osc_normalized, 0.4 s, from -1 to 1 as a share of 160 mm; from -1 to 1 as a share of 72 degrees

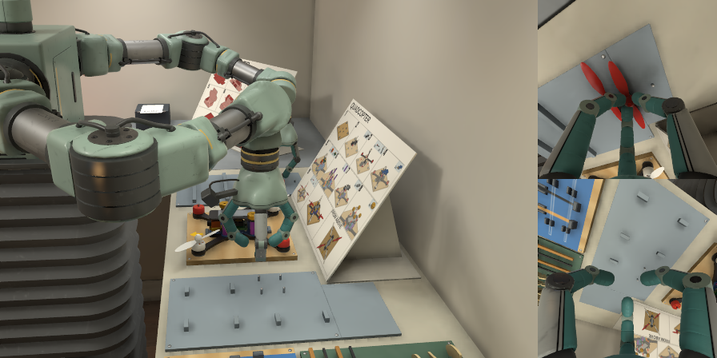R 453 -297 127, 0 0 -100, 6 100 0, 40, tips 0 -28 133, 24 14 133, -24 14 133. L 574 307 28, 1 -1 -100, 100 6 1, 9, tips 0 16 146, 9 -6 146, -10 -6 146. Base. Camera 364 -1097 572, 12 92 -37, 99 -12 2

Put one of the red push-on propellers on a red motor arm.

[0.000, 0.000, 0.000, 0.000, 0.000, 0.000, 0.44, 0.000, 0.000, 0.000, 0.000, 0.000, 0.000, 0.000, 0.000, 0.000, -0.337, -0.322, 0.139, 0.005, 0.016, 0.141, 1.00, 0.000, 0.000, 0.000, 0.000, 0.000, 0.000, 0.000, 0.000, 0.000, 0.000, 0.000, 0.000]
